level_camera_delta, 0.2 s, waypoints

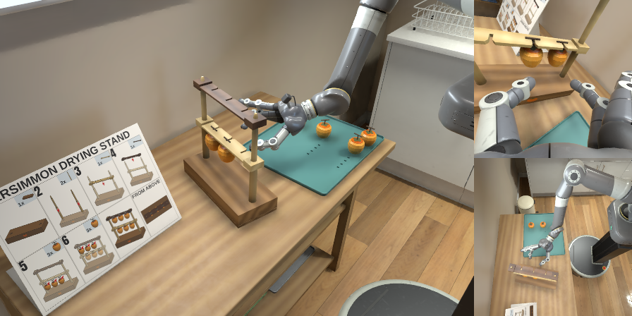R 51 664 1046, -91 38 -15, -25 -23 94, 67, tips 0 -46 176, 30 123 159, 0 44 178, -30 124 157. Camera 1622, 0 58 81, 100 -1 0

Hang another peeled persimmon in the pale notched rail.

R499499523494517497501t500500500i500502498m500500500r500500500
